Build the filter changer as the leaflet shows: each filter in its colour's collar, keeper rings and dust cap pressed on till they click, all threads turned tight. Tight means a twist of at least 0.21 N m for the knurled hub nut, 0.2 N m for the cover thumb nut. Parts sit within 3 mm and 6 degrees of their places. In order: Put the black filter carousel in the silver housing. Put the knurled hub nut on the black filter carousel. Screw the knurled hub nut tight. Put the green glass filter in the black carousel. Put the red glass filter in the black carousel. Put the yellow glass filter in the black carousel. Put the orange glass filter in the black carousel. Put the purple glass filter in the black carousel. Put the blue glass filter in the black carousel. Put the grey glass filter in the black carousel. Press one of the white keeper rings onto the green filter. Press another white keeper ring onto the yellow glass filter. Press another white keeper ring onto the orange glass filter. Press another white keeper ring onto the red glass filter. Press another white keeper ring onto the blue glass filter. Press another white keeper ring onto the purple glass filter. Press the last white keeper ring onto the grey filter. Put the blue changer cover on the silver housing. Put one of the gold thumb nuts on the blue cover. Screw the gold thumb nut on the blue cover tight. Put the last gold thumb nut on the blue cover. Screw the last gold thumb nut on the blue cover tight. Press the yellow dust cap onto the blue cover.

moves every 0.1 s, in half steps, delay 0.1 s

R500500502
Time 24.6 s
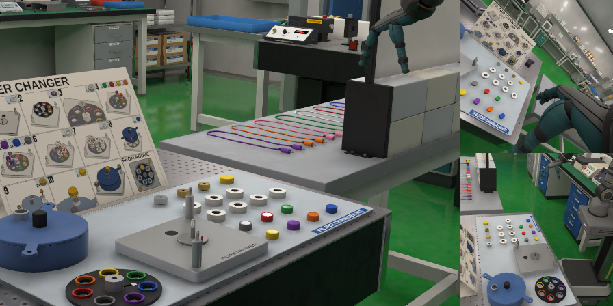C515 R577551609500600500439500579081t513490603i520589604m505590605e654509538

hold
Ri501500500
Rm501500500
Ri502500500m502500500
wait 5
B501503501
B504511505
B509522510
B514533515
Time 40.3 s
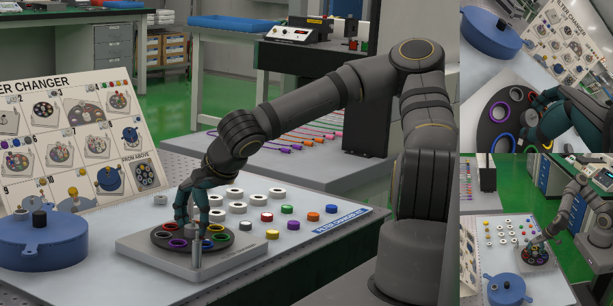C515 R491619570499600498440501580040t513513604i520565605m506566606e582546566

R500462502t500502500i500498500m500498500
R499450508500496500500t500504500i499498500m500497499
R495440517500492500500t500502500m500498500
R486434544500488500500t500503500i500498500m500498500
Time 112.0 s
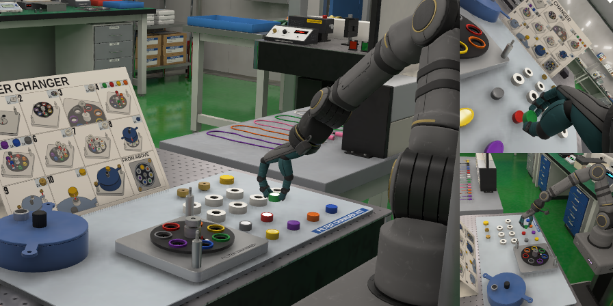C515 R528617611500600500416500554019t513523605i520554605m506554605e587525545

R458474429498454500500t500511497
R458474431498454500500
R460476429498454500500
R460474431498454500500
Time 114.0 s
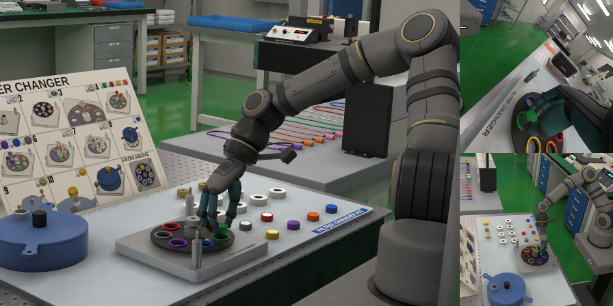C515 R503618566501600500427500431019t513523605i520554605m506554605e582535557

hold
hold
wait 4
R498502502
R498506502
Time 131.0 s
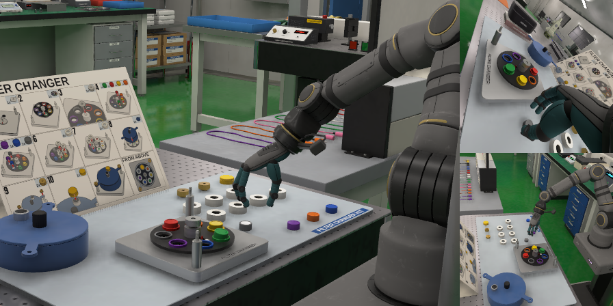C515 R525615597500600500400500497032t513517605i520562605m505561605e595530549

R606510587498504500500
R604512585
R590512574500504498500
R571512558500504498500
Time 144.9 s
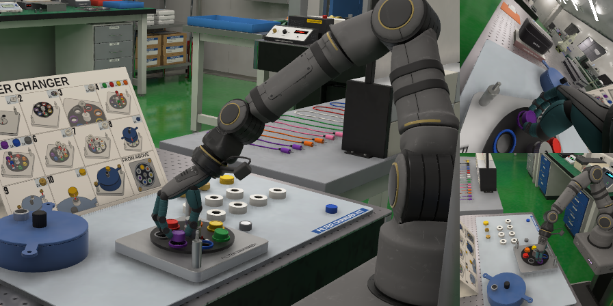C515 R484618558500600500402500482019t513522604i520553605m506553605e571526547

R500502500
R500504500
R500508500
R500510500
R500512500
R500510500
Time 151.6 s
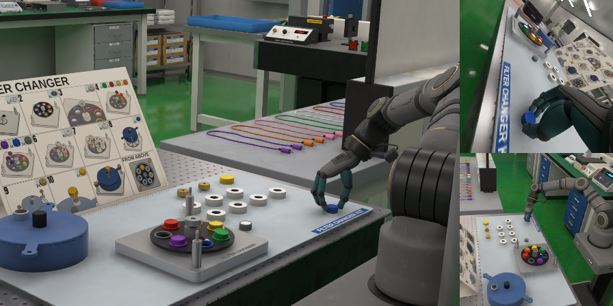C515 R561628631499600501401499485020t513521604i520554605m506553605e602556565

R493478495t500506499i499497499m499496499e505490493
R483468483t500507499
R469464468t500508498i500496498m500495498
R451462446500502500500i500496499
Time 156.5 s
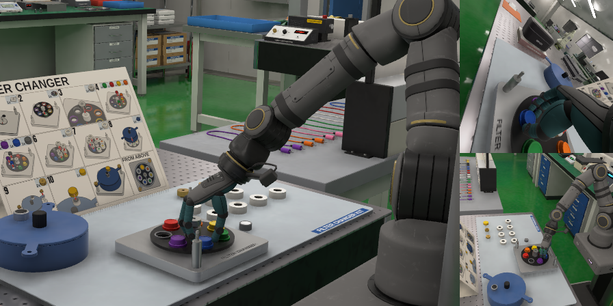C515 R495620558500600500401500486021t513519605i521554605m505552605e578524544

R498490500t500495500i500506500m500509500
R500480500i500506500m500510500
R502468502t500499500i500505500
R505454507m500503500
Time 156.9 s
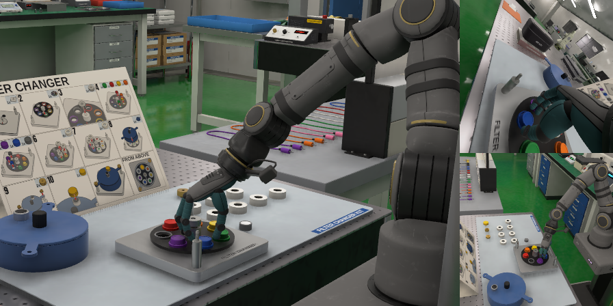C515 R495617558500600500401500486033t513515605i521561605m505562605e579523542

R507444518
R518446544i499501500
R531456573
R543480596498498500500
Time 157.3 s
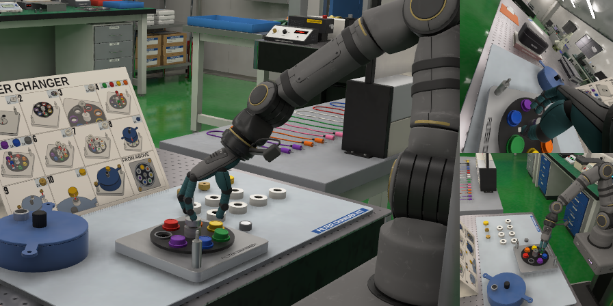C515 R498609564500600501401500486033t513516605i520562605m505562605e582521538

R548502605
R550522605
R550532605
R548538603
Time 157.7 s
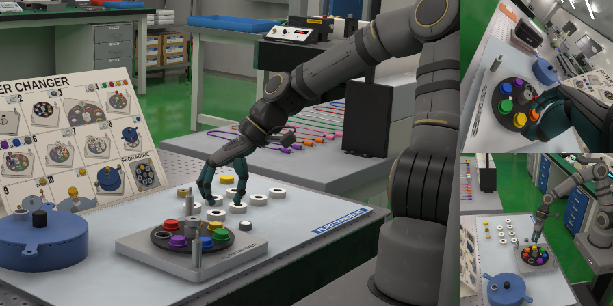C515 R506610582500600500401500485033t513516605i520562605m505562605e586526547

R546540600
R539536587
R532530569
R522524547
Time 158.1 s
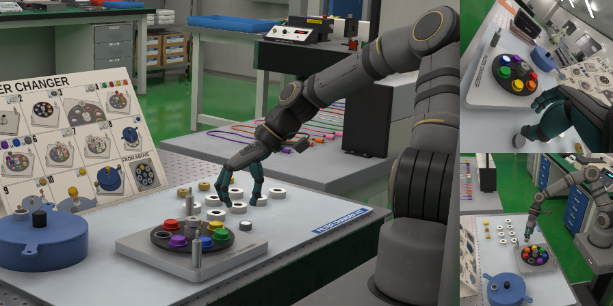C515 R513617597500600499401500485033t513516605i520562605m505562605e588534555

R514520533
R507512518
hold
hold
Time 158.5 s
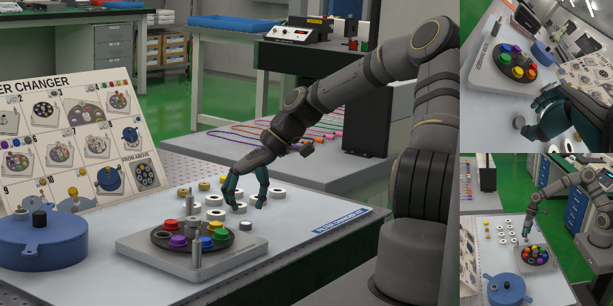C515 R515619601500600500401500485033t513516605i520562605m505562605e589537558

R500500500
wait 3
R498516500
R498532500500502500500
R498544500
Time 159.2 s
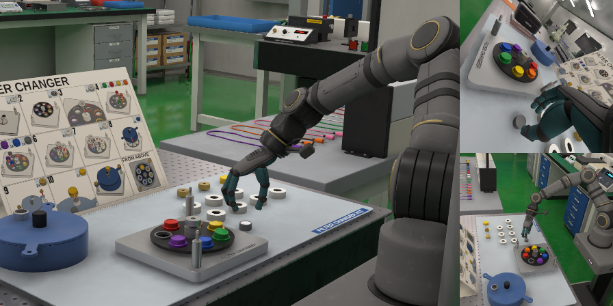C515 R515622601500600500401500485033t513516605i520562605m505562605e588538559

R500540500t500503500i500497500m500497500
R500532500t500505500i500495500m500495500
R500522500t500505500m500495500
Rt500505500i500495500m500495500
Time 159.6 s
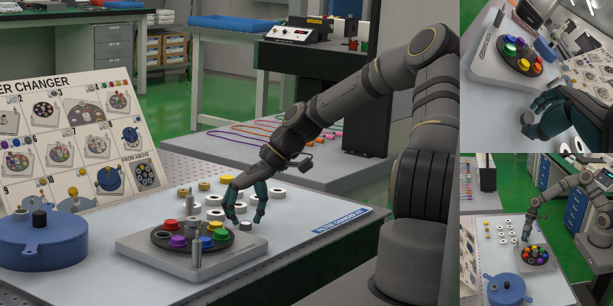C515 R515628601500600500401500486025t513520605i520558605m505558605e588540561

Rt500505500i500495500m500495500
Rt500505500i500495500m500495500
Rt500501500i500499500m500499500
Rt500505498i500498499m500498499
Rt501509497i499496498m500497498
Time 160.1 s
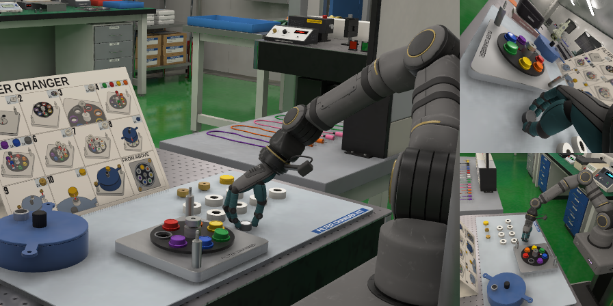C515 R515628601500600500401500486021t513522605i520556606m505555606e588541561

Rt501512497i499495499m500495498
R498496500t501511497i499495499
R496484497i499494498
R493472495
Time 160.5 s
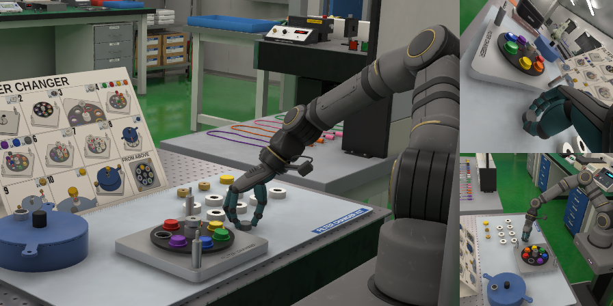C515 R515628601500600500401500486019t513524604i520556605m506555605e588540561

R483460485
R469454472500498500500
R448446454
R434440439
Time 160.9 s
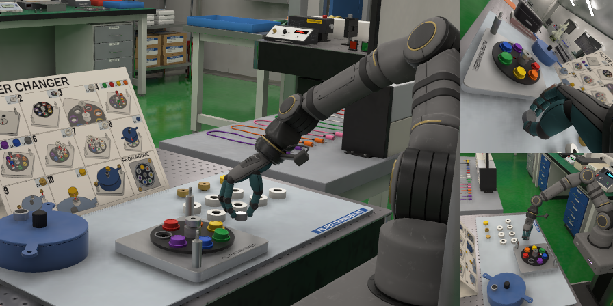C515 R511620597500600500401500486019t513524604i520555605m506555605e586536557

R422438428500498500500
R418438426
R417442423500496500500
R415448423
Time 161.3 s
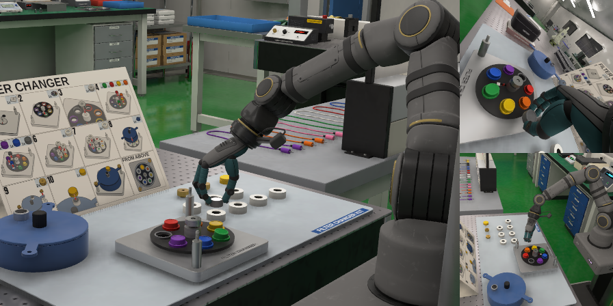C515 R497610585501600500401501484019t513524604i520555605m506555605e580528551

R412464418
R413484421500498502500
R423518431
R442546449500498502500
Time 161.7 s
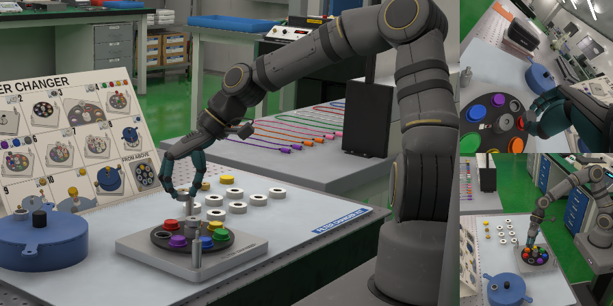C515 R483606571500600500401501483019t513524604i520555605m506555605e571526547

R463560469
R481558484500498500500
R493546495
R498534498
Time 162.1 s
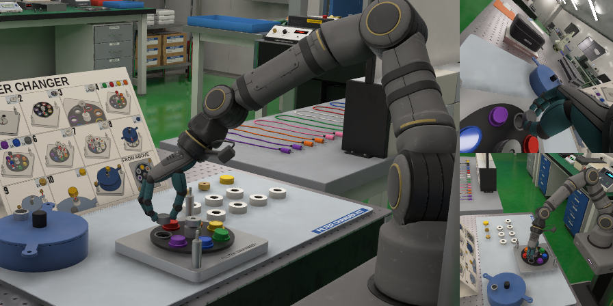C515 R478616567501600500402501482019t513524604i520555605m506555605e566530551

hold
hold
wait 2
R502502502
R501504504
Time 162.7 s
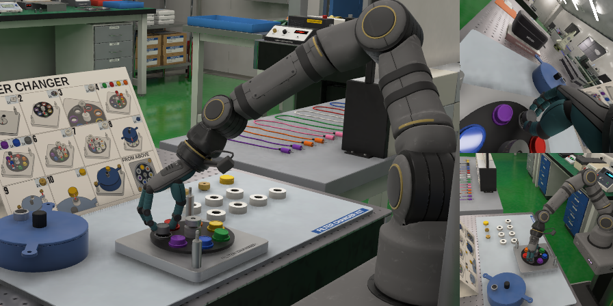C515 R478618567500600500402500482019t513524604i520555605m506555605e566530552

R501506504
R499508504
R500510502
R500510502
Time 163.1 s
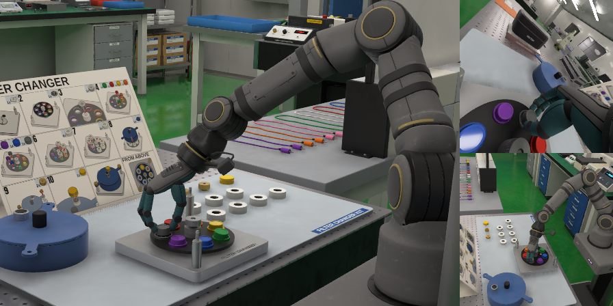C515 R478620567500600500402500482019t513524604i520555605m506555605e565531553

hold
R500506502
hold
hold
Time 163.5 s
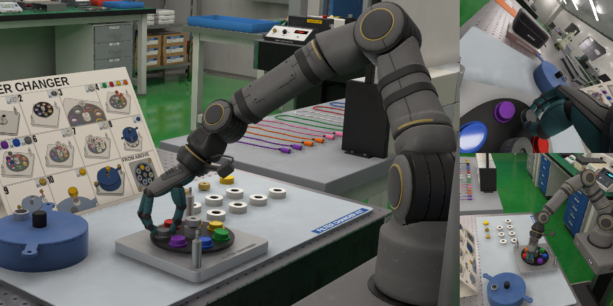C515 R478620567500600500402500482019t513523604i520555605m506554605e565532553

R500502502500494500500t500505499i500497500m500498499
R500502502500488500500t500501500i500500501m500500501
Rt500499500i500501500m500501500
R500500500t500499500i500502499m500502500
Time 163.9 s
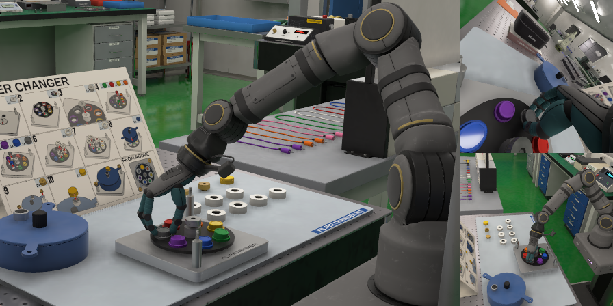C515 R478620567500600500402500478020t514522605i520556606m506554605e566533554

R500496500t499498500i500502499m500504500
R500490500t500498500i500503500m500504501
R500478500t499495500i500505501m500507501
R502466502t499498500i500503501m500504501
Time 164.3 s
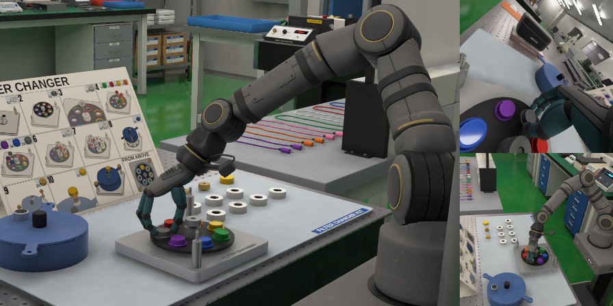C515 R478620567500600500403500477025t514520605i520558605m506557605e566532554

R503448505500508500500t499493500i500507500m500508500
R506436511500516500500t500492500i500507500m500508500
R513420531500522500500i500507500
R520414555500524500500
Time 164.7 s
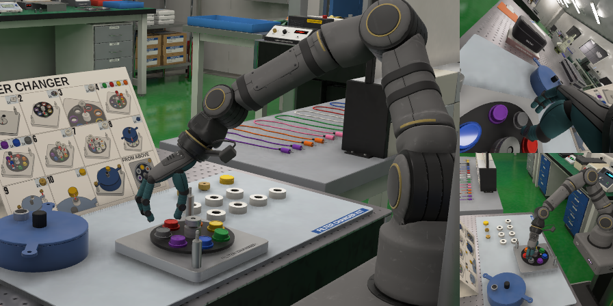C515 R478611568500600501402500482041t513513605i520566605m506566605e568527548

R531426583500524500500t500498500
R538446601500524500500
R544474614498524500500
R545494620500524500500
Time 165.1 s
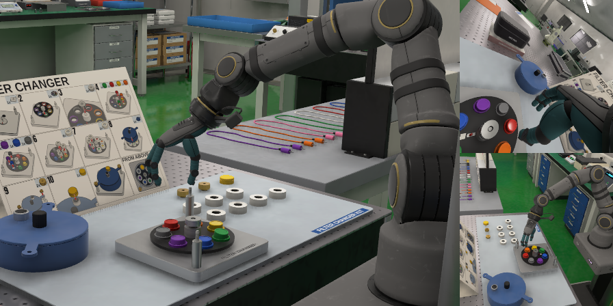C515 R483599582500600501400500496046t513510605i520569605m506568605e571525546

R547510621500524500500
R547520619500524500500
R545526618500526500500
R545532616500526500500
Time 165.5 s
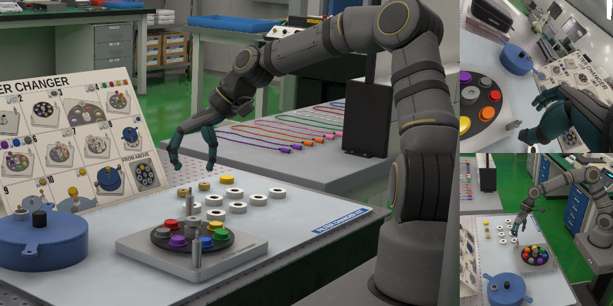C515 R491601602500600500401500510046t513510605i520569605m506568605e573530553

R543534616502526500500
R545536616502524500500
R543536616502524500500
R544538614500524500500
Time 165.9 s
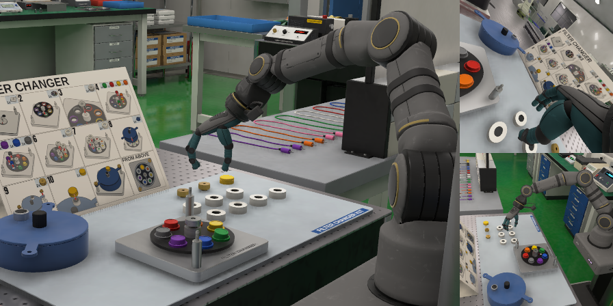C515 R499606622500600500403500525046t513510605i520569605m506568605e572539561

R544540614502524500500
R543542610502524500500
R537540594502526500500
R529534575502526500500
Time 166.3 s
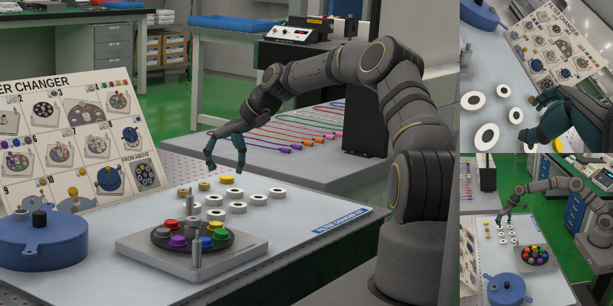C515 R507614641500600500408500538046t513510605i520569605m506568605e569551568

R519528550502522500500
R512522535502516500500
R505514519502510500500
hold
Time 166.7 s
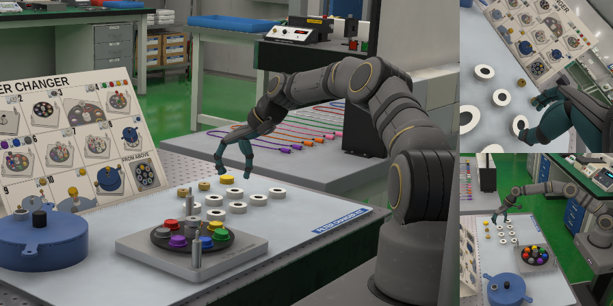C515 R510619650500600500413500549046t513510605i520569605m506568605e567557570

R500500502
hold
hold
hold
hold
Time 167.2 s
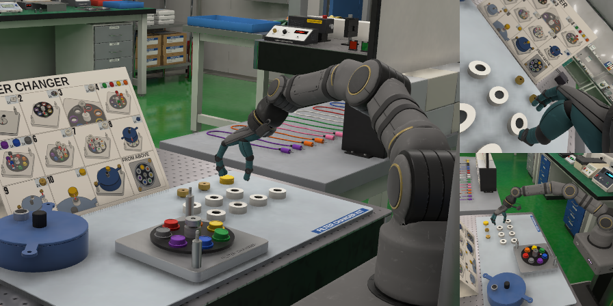C515 R510619651500600501414499551046t513510605i520569605m506568605e567556570

hold
R500500498
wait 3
R500518498498500500500
R502534498
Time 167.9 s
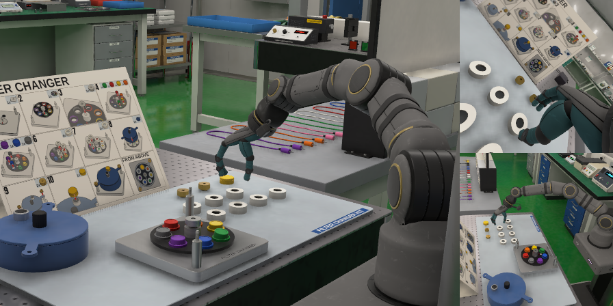C515 R510619650500600501414499551046t513510605i520569605m506568605e568556570

R502546498
R502542498t500503500i500497500m500497500
R500532498t500506500i500495500m500495500
R500522500m500495500
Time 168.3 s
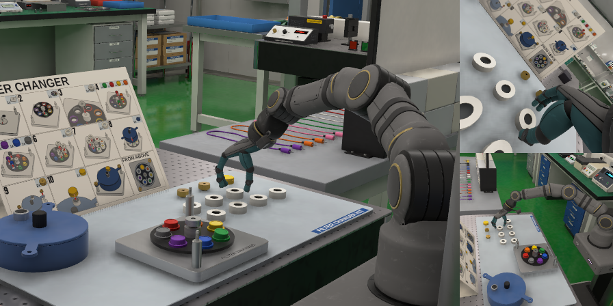C515 R511627650500600500414500551042t513512605i520566605m506566605e568559571

Rt500505500i500495500m500495500
Rt500504500i500495500m500495500
Rt500504500i500494500m500495500
Rt500501500i500499500m500499500
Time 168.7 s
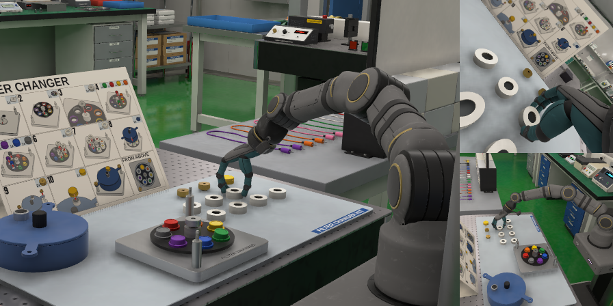C515 R511628650500600500414500551033t513515605i520561606m506561606e568560572

Rt500506499i500498499m500498499
Rt501510498i499497499m500497498
Rt501512498i499495499m500495498
R500496500t501512498i499494499m500494499
R500484498
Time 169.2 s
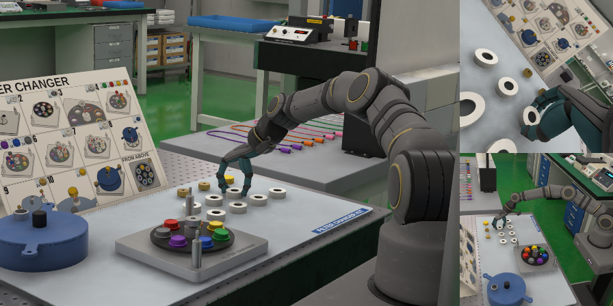C515 R511628650500600500414500551032t513517605i520562605m506561605e568560572

R499468496500502498500
R499450486500510498500
R495440471500518500500
R493434440500524500500
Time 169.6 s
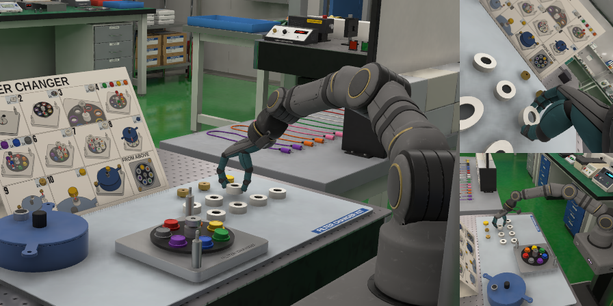C515 R511623649501600500415501553031t513517605i520561605m506561606e568553569

R490436411500526500500
R489446386498528500500
R489460374498528500500
R490472370498528500500
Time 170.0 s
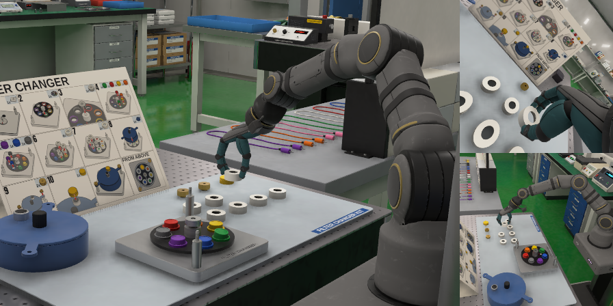C515 R509613634500600500425500566031t513517605i520561605m506561606e568533555

R490480368500526500500
R488486368500526500500
R488490368498526500500
R486494367498526500500
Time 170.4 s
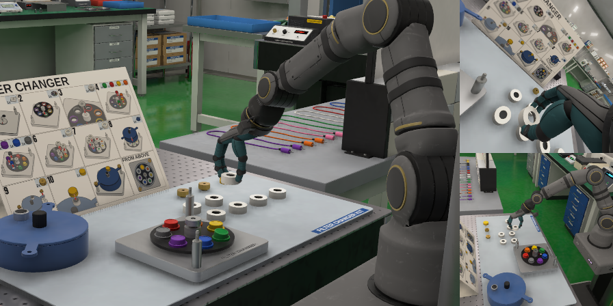C515 R507609612500600501436500577031t513517605i520561605m506561606e564521536

R486496367498528500500
R486500367498528498500
R486504367498528498500
R486512377498526498500
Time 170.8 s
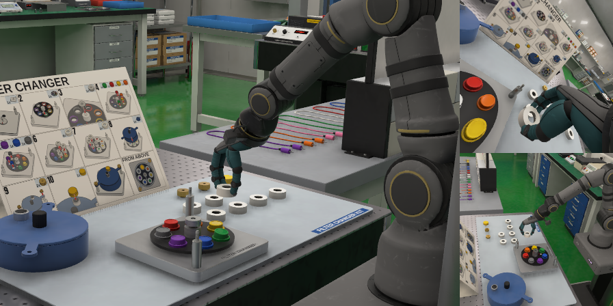C515 R505609589500600500449500586031t513517605i520561605m506561606e564516519

R488518390500526500500
R492524415500526500500
R493526438500526500500
R495526462500522500500
